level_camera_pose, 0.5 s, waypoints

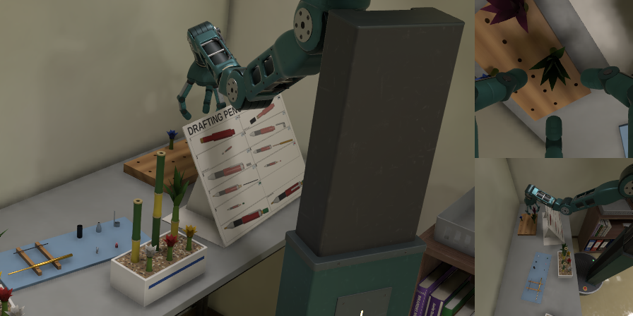R -14 801 1920, 0 100 0, -20 0 -98, 60, tips 0 -38 152, 33 19 152, -33 19 152. Base. Camera 988, 4 43 90, 100 -10 0
R497700730500600500480500402060t500500500i500500500m500500500 B500500500

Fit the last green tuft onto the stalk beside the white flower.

R497718730500600500480500402060
